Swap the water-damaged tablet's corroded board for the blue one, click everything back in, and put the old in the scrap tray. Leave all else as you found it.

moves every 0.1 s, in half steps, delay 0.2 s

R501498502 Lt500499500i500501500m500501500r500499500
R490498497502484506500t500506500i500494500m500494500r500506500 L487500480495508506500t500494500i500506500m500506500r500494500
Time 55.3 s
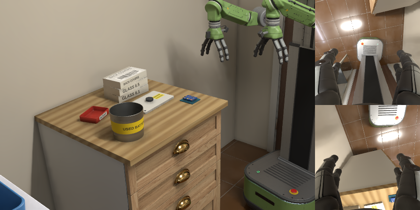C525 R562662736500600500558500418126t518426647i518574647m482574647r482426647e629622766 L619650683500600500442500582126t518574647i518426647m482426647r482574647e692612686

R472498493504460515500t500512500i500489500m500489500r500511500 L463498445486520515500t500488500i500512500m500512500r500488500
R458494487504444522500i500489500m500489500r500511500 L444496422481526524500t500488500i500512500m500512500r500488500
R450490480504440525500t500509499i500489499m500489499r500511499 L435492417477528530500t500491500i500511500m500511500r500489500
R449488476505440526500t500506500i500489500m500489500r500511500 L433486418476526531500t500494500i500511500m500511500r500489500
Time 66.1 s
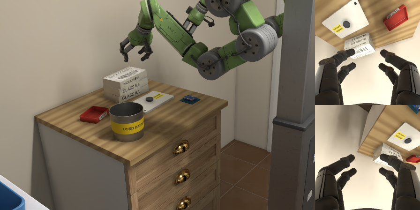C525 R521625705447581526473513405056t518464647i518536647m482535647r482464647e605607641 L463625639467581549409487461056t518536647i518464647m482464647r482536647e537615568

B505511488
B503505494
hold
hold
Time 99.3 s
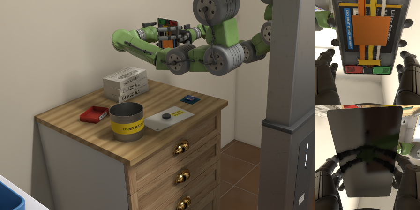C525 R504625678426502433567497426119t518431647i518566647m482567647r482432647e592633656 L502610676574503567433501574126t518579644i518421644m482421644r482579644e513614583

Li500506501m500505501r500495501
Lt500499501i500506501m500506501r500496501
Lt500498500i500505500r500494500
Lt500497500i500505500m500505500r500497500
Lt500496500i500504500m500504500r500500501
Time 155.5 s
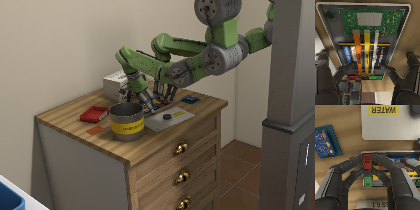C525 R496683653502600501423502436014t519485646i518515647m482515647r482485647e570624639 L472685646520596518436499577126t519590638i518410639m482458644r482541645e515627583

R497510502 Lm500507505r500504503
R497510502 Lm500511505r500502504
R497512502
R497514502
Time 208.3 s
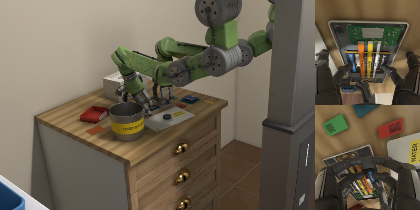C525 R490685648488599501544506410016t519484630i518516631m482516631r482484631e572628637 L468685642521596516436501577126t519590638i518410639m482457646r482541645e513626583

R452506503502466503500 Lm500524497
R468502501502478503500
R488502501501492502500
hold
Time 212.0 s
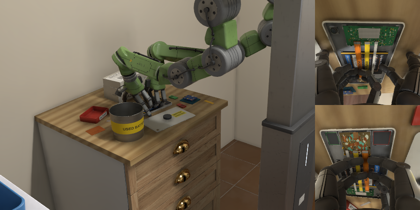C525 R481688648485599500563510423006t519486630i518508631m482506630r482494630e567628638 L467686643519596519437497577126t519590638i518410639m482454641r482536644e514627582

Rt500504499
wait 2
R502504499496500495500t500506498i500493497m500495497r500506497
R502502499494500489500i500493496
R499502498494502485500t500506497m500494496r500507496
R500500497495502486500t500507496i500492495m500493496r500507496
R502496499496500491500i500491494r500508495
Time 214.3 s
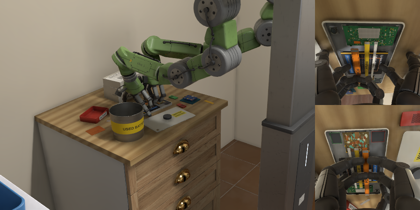C525 R482683648496600496564500423004t519487630i518507631m482506630r482494630e561623639 L467686643519596519437498577126t519590638i518410639m482453641r482536644e514627582

R505476506
R514456519
R534460545
R550480570
R553494583500498500500
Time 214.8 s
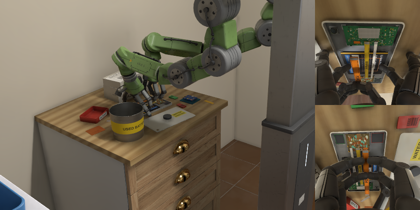C525 R484678650495600496564500423004t519487630i518507631m482506630r482494630e564622641 L467686643519596519437498577126t519590638i518410639m482453641r482536644e514627582

R547498585
R534500585
R519500586
R502500589
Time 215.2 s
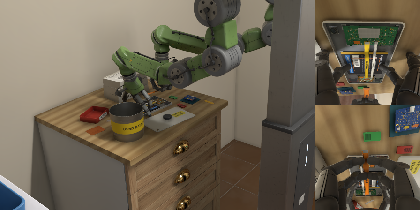C525 R495676669495600495564500423004t519487630i518507631m482506630r482494630e570623646 L467686643519596518437498577126t519590638i518410639m482453641r482536644e514627582

R490502590500498500500
R479504591501498502500
R475510589
R479526568
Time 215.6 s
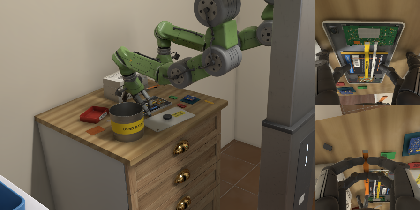C525 R494676686495600495565499424004t519487630i518507631m482506630r482494630e564621655 L467686643519596518437498577126t519590638i518410639m482453641r482536644e514627582

R487544540
R494552515
R498546504 L508524491
R500532497
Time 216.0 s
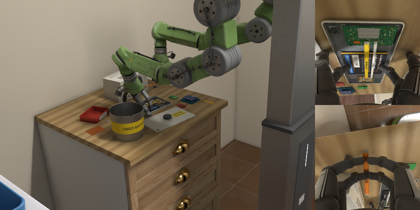C525 R491684698495600495565500424004t519487630i518507631m482506630r482494630e560619661 L467686643519596518437498577126t519590638i518410639m482453641r482535644e514627582

R500518497
hold
hold
hold
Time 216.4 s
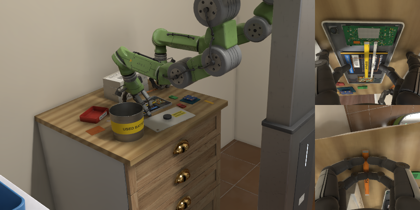C525 R491689698494600496565500424004t519487630i518507631m482506630r482494630e560621661 L467686643519596518437498577126t519590638i518410639m482453641r482535644e514627582

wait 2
Ri500496497m500497498r500503498
Rt500500499i500501498m500502499r500497499
Rt500497500i500507500m500508501r500491501
Rt500496500i500509500m500510501r500490501
Rt500496501i500510501r500491501
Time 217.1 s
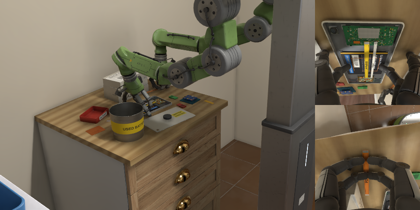C525 R491689698494600496565500424005t519487630i518508630m482508629r482492629e560621661 L467686643519596518437498577126t519590638i518410639m482453641r482535644e514627582

Ri500505500
Ri500502500r500498500
hold
R499496498
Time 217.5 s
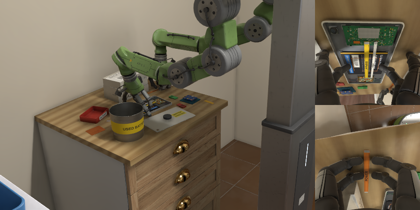C525 R491689698494600496565500424018t519483631i518517630m482516631r482484630e560621661 L467686643519596518437498577126t519590638i518410639m482453641r482535644e514627582

R499490498
R499474498
R500452500
R500452500e498492501
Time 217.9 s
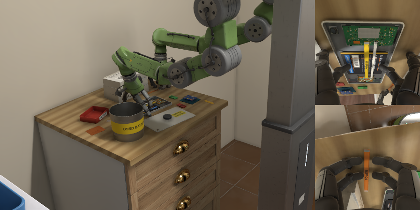C525 R491686698494600496565500424018t519483631i518517630m482517631r482484630e560620661 L467686643519596518437498577126t519590638i518410639m482453641r482535644e514627582

R502472499e498496501
Re497500502
hold
hold
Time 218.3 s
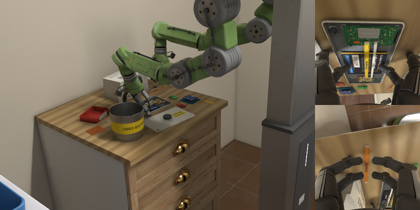C525 R491680698494600496565501424018t519483631i518517630m482517631r482484630e560619661 L467686643519596518436498577126t519590638i518410639m482453641r482535644e514627582

R499460498t500502499i500498499m500498499r500502499
R498422494t500506497i500492496m500492496r500508496
R493412480t500503499i500497499m500497499r500502499
R490432460501500502500t500506498i500492497m500491496r500508497
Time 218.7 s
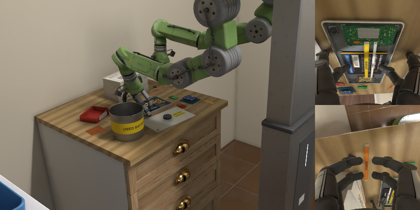C525 R490670698494600496565501424011t519487629i518513629m482513629r482487628e560617661 L467686644519596518436498577126t519590638i518410639m482452642r482535644e514627582

R483460435502500503500t500498502i500503502m500503502r500497502
R478480414504500505500i500503502r500497502
R474494402504500505500r500495503
R473498398504502505500
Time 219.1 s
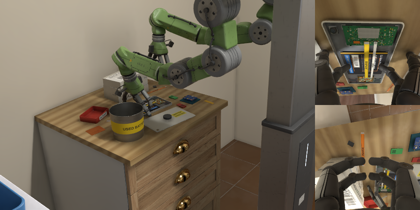C525 R487662684491600499565505424011t519486630i518513630m482513630r482487630e561615655 L467686643519596518436498577126t519590638i518410639m482452642r482535644e514627582

R473502398502502506500
R474502399503502508500
R477512407503500508500
R480524420504500505500
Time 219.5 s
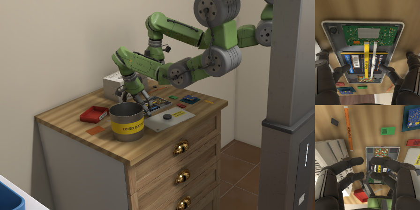C525 R482663665487599501563509423013t519485631i518515630m482515630r482485631e562618645 L467686643519596518436498577126t519590638i518410639m482452642r482535644e514627582

R486550445
R492572469
R498592487498500501500
R500594497
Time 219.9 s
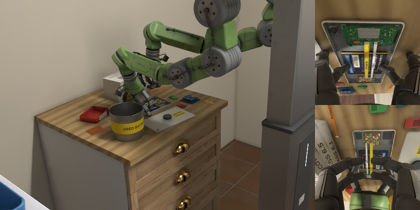C525 R478674653485599503563512423013t519485631i518515630m482515630r482485631e563622639 L467686643519596518436498577126t519590638i518410639m482452642r482535644e514627582

R501562502
R501524502
hold
hold
